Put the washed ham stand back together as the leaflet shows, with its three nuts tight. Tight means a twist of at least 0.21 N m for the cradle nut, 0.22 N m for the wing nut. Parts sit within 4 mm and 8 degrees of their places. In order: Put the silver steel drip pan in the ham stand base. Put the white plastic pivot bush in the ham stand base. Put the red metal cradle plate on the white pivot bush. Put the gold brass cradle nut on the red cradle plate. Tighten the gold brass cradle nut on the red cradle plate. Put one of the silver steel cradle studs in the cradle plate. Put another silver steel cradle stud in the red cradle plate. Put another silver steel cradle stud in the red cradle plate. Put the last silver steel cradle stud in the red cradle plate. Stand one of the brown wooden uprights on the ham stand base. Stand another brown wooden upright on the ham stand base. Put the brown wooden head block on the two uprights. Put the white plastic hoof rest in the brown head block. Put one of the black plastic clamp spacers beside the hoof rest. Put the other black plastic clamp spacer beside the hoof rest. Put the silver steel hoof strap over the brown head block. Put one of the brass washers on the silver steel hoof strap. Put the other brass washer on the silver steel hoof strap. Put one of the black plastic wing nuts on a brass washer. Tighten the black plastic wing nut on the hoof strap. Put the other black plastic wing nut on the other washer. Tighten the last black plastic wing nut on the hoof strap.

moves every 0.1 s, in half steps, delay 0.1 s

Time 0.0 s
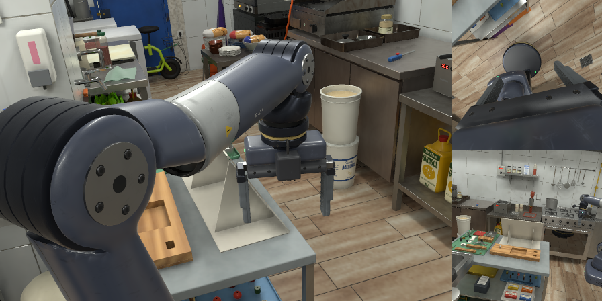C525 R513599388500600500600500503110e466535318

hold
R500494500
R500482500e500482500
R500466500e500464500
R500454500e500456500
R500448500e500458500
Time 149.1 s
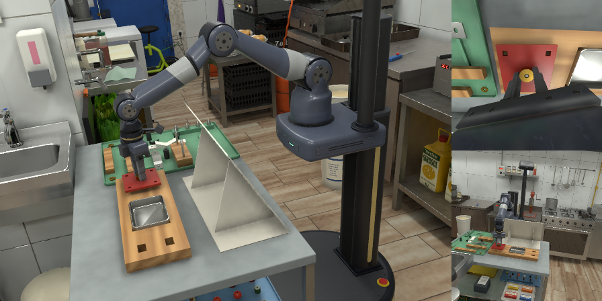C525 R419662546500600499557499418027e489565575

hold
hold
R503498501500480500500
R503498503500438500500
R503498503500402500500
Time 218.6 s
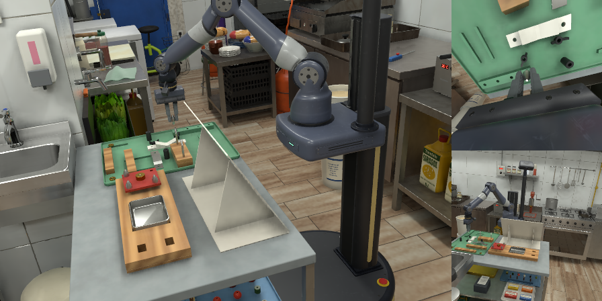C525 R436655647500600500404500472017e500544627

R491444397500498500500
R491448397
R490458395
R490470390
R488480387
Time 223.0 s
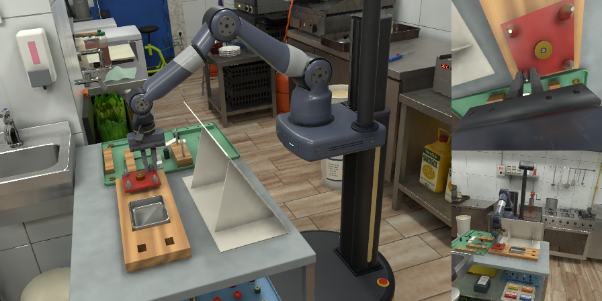C525 R426662558500600499405499470017e493555581

R501508502
R501498502
hold
hold
R503498501
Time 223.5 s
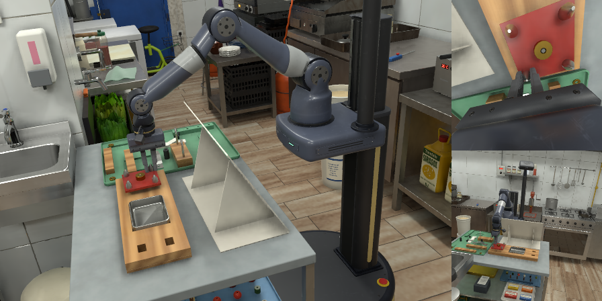C525 R426663558500600499405499470017e492555581

hold
hold
R501498502500500500515
R501498502500500500513
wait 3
R503490501
R503480501
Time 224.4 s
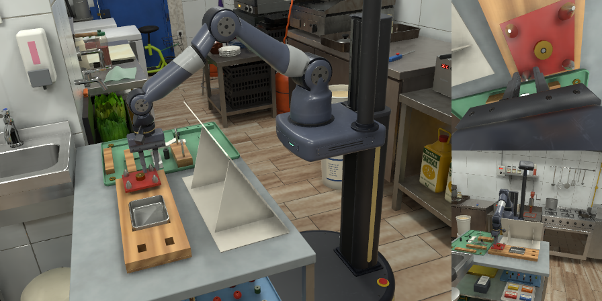C525 R426663558500600499405499470030e492555581

R503468501
R501462502
R501468502
R501478502
R501488502
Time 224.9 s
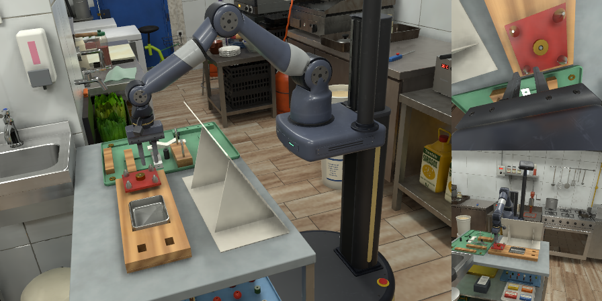C525 R426655558500600499405499470030e495552582

hold
hold
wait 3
R502498504
hold
hold
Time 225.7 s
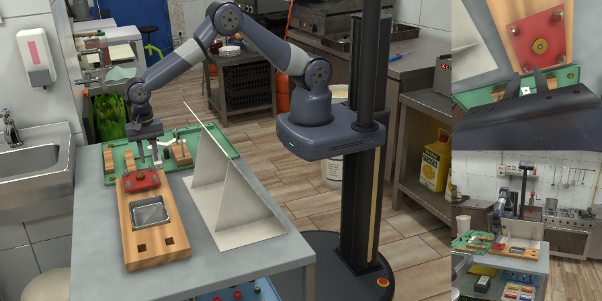C525 R426654559500600499405499470030e495551582

hold
R503492501
R503484501
R503474501
R501468502
R501464502
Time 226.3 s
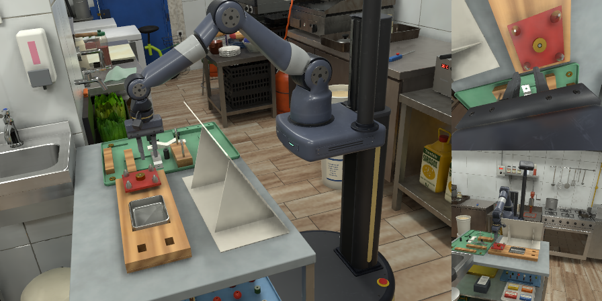C525 R426650559500600499405499470030e496550583

R501466502
R501470502
R503478501
hold
hold
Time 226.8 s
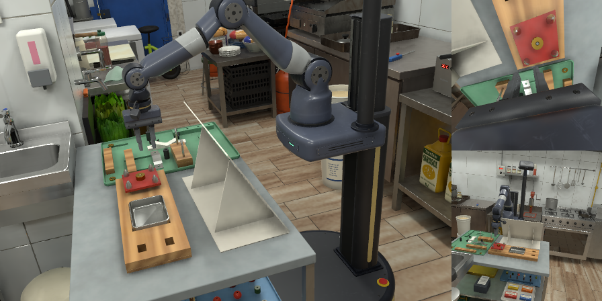C525 R426643559500600499405499470030e498547583

hold
B500498500
B500491500
R502498504 B499482500
B499472500
B499464501
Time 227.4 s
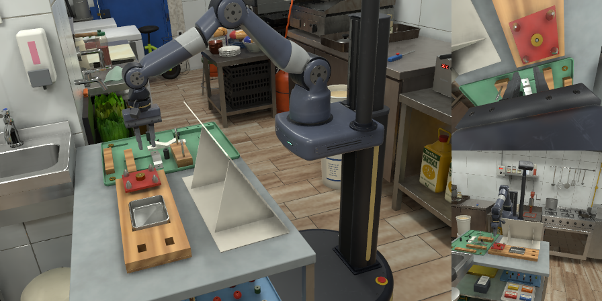C525 R425643562500600500405500470030e498546587

B498456501
B498449500
B498443500
B498439501
B498435501
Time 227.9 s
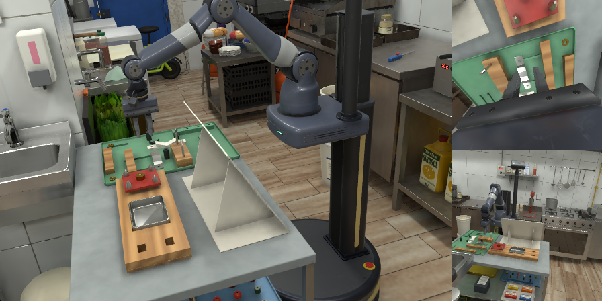C525 R420643584500600499405499470030e492546612

B497433501
B497432501
B498432501
B498435501
B498439501
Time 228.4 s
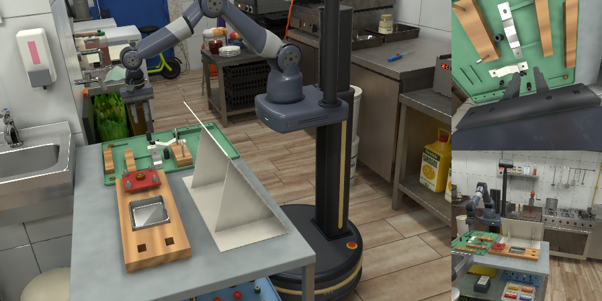C525 R410643622500600499405499469030e483546647

B498442500
B498448500
B498454501
B498463501
B499471500
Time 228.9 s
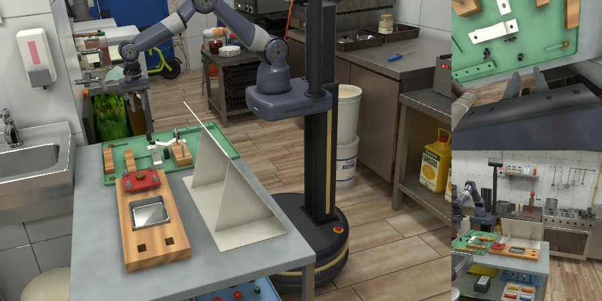C525 R403643650500600499405499469030e475546677

B499480500
B500489500
hold
hold
hold
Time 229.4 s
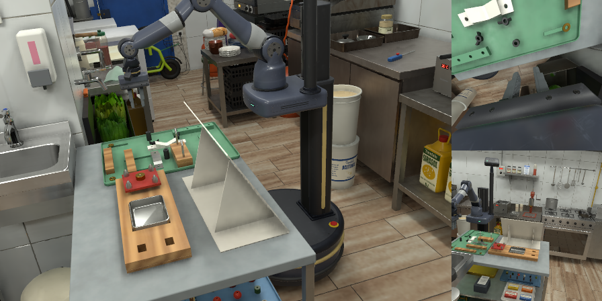C525 R401643661500600499405499469030e473546686

hold
hold
hold
B500497505
B500492514
B501486523
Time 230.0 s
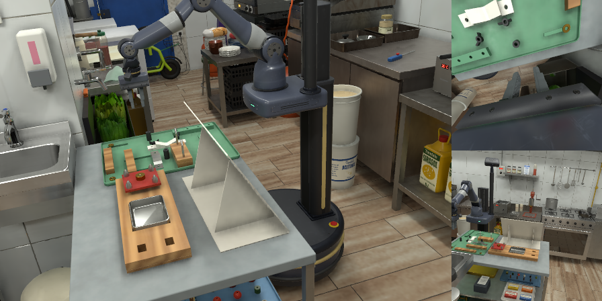C525 R401643660500600499405499469030e473546686

B501481532
B502476541
B503471549
B503466557
B503463563
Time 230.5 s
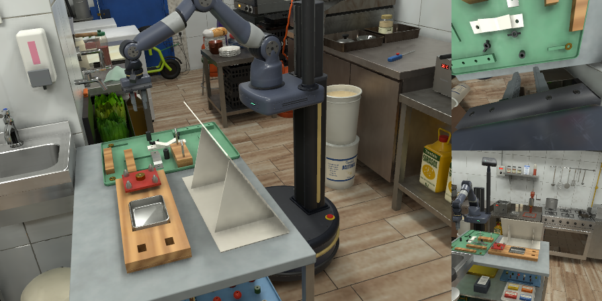C525 R405643650500600499410499456030e473546686

B504460568
B505457574
B505456576
B505454579
B505453580
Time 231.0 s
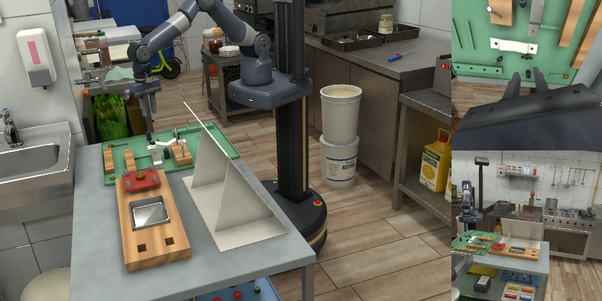C525 R416643635500600499423499436030e474546686

B505454578
B505454579
B504457574
B504458571
B504461567
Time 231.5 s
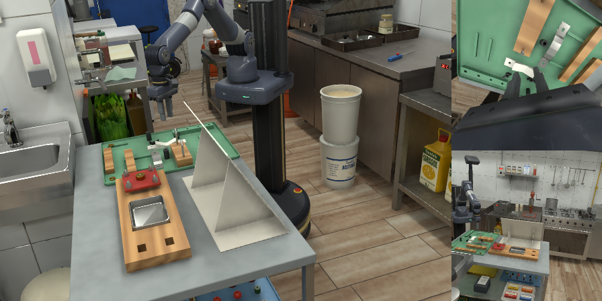C525 R436643620500600499448499415030e474546686

B503465560
B503469553
B502473546
B502478537
B501483528
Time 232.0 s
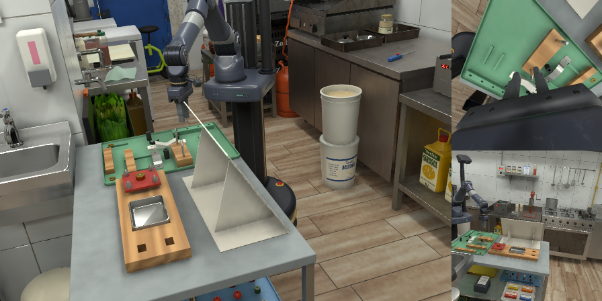C525 R451643613500600499468499405030e474546686

B501489519
B500495510
hold
hold
hold
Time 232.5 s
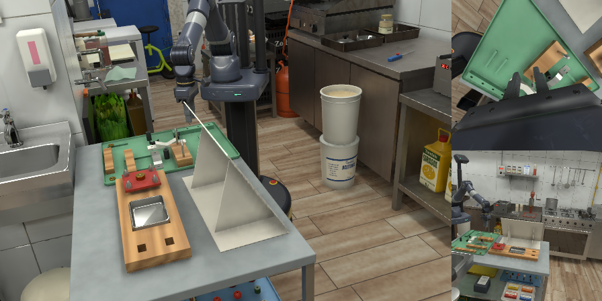C525 R456643612500600499474499403030e474546686

hold
R495498502497506499500
R490498502497516499522
R483496501495528498500
R476496500491538495500
R467496500490546493500
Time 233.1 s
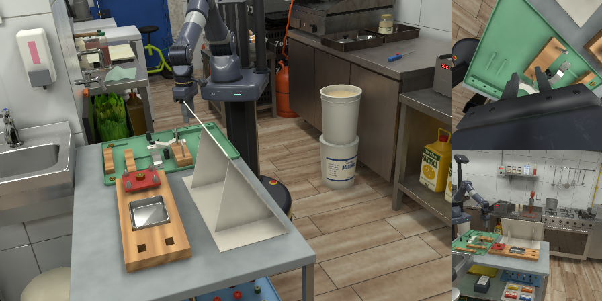C525 R455643611501600498466498406036e473546687

R462498499490554492500
R462498499490556492500
R464498499489556490500
R462498499488556488500
R462500498490556487500
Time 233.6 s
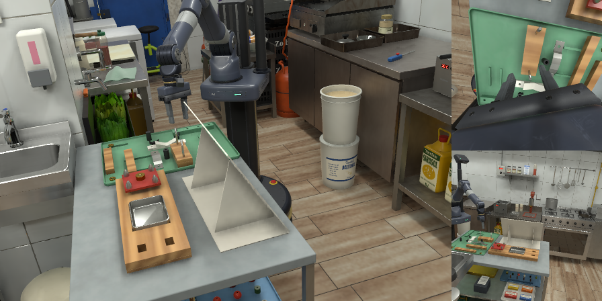C525 R445643611505599486423495437052e468545690

R462500498491556484500
R462502499491556484500
R462502499492556482500
R464502499492554482500
R464504499492554482500
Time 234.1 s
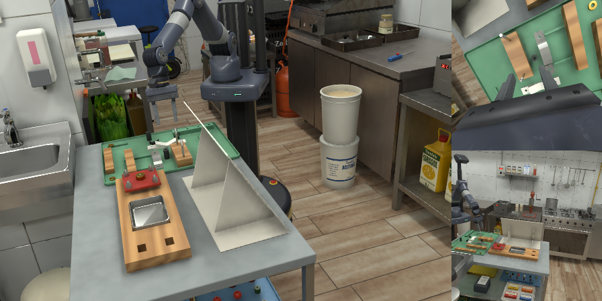C525 R434643610508596474401505487052e461545692

R464504499493554479500
R462504499492552477500
R462504499492552477500
R462506499493552475500
R464506499494552472500
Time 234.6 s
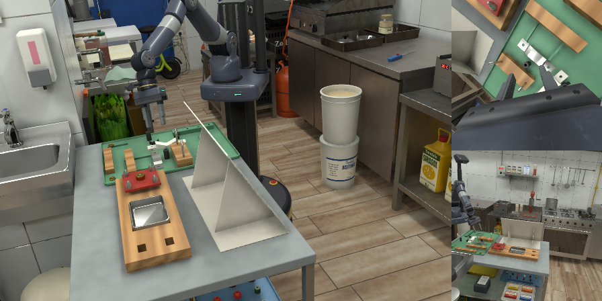C525 R424645609511592462410525536052e455547694

R464506499494550472500
R462508499494550472500
R462510499496550471500
R462508498495550469500
R464508499494548468500
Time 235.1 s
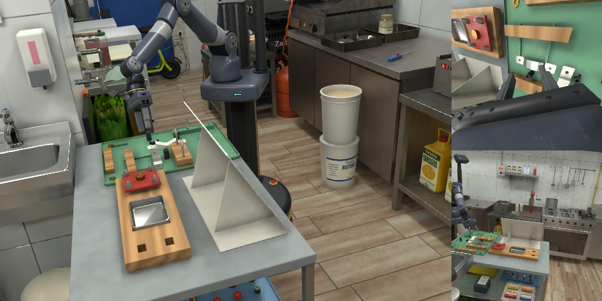C525 R413648608514587452448548571052e448551694

R462510499496546467500
R464510499496546467500
R464512499497546464500
R462510499496546462500
R462510499496544462500
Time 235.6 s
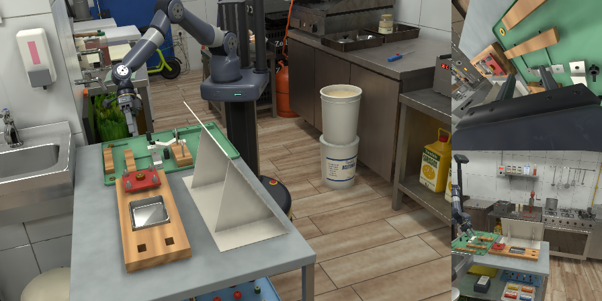C525 R403651607517580442502559581052e440557695

R464510499498542461500
R464510499497542460500
R462510499497542460500
R462510499499540459500
R464510499498540457500
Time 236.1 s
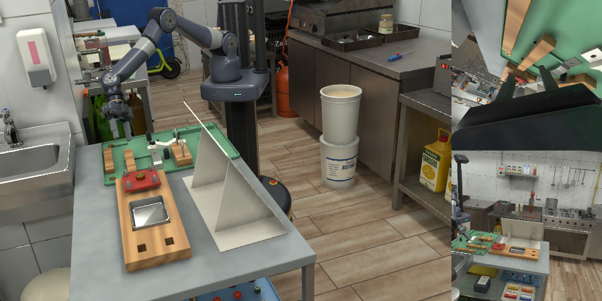C525 R392654606519571432555549567052e432566696

R464514499497538455500
R465518500500536456500
R465520500501534458500
R470522501499530463500
R474522501499524468500
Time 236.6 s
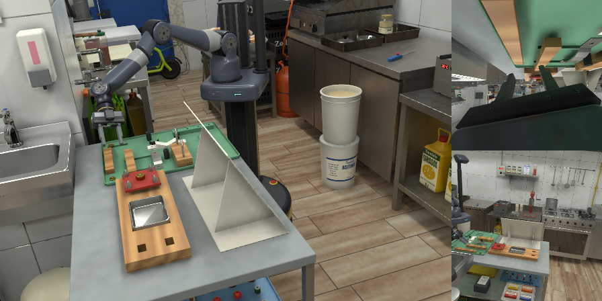C525 R382659606521562425589518541052e425578697

R483516501498518477500
R491510500499510487500
R496504502499504494500
hold
hold
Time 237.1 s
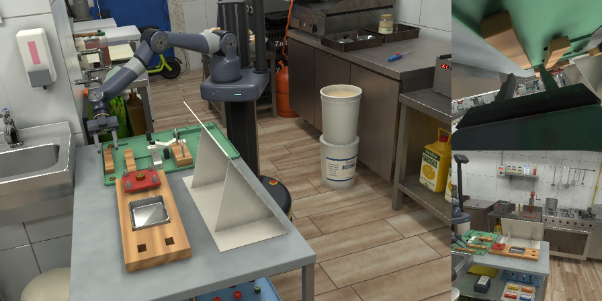C525 R378664605522557421596500527052e422586697

hold
hold
hold
R504496498
hold
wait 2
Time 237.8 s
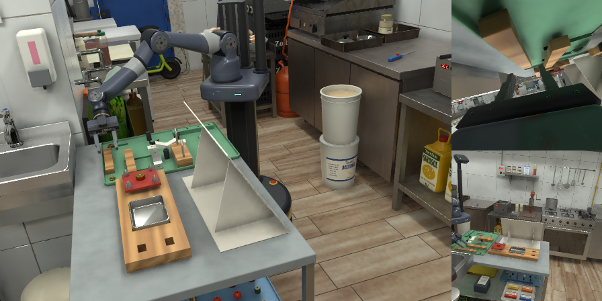C525 R378663605522557421596500527052e422586697

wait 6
R503500501500500500494
R502502499
R500504496
R499504494
R499504494
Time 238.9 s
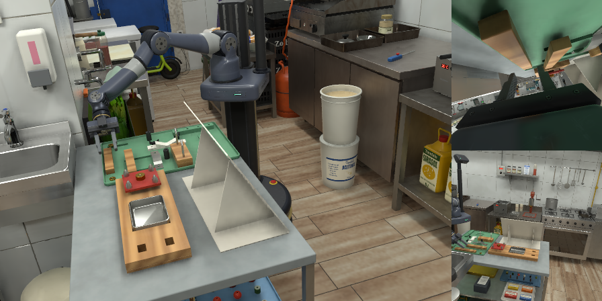C525 R378664605522558421596500527046e422587697

R500506496
R498506496
R499506498500502500500
R502508499
R503508501
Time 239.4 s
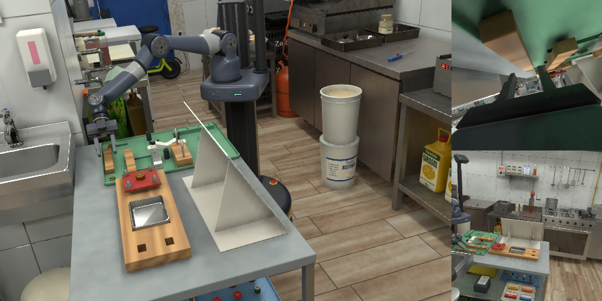C525 R377666603522558421596500527046e421590696

R501508502
R501508502
R501508502
R500508500
R500506500
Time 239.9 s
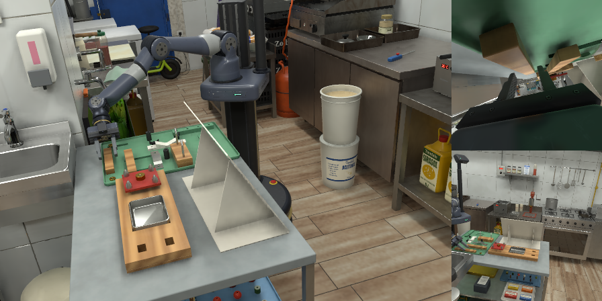C525 R377669603522558421596500526046e421592696

R503506501
R503504503
hold
hold
R501496502500500500460
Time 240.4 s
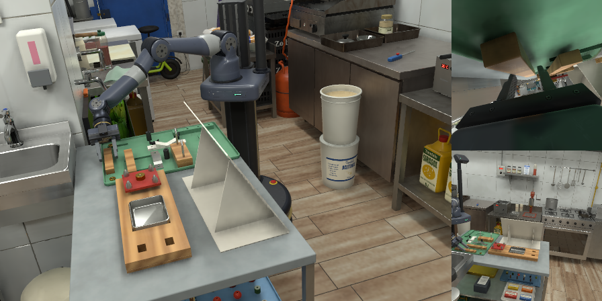C525 R378671603522558421596500526046e421593696

R501496502500500500460
R501498502501500502460
hold
R501500502500500500500
hold
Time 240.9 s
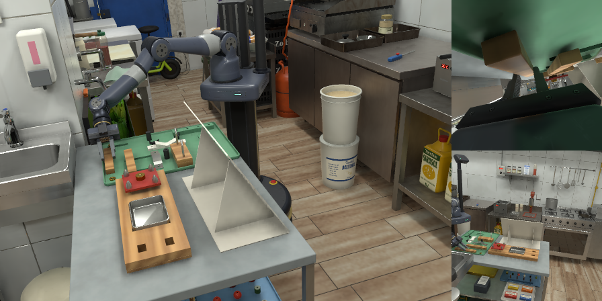C525 R377670603521558421596501526029e421593696

hold
R501494502
R501486502
R503474501
R505464502
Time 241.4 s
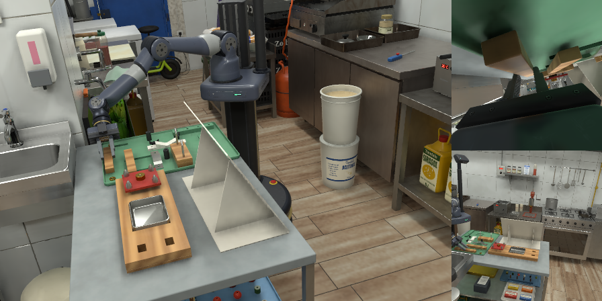C525 R377669603521558421596500526029e421592696

R513452505502498504500
R526446510505498506500
R547442516508496514500
R565442523511494519500
R579442530514494522500
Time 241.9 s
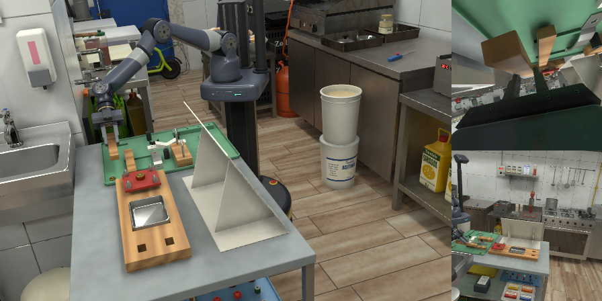C525 R385656605518563424596507529029e426575697

R590444534518492525500
R595444536520492524500
R596444538520490524500
R596444538520490526500
R596442538520490526500
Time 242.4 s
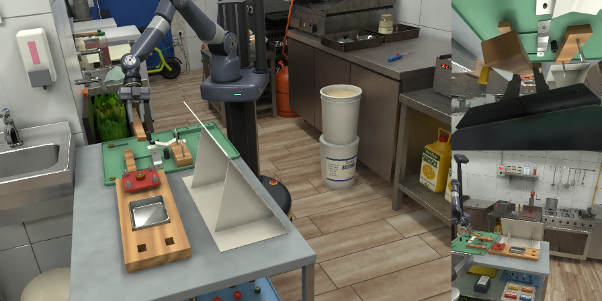C525 R407642614508576436591521537029e446545702

R596446538520490524500
R596448538521490523500
R599456539524490524500
R601466540524488524500
R604476541524488524500
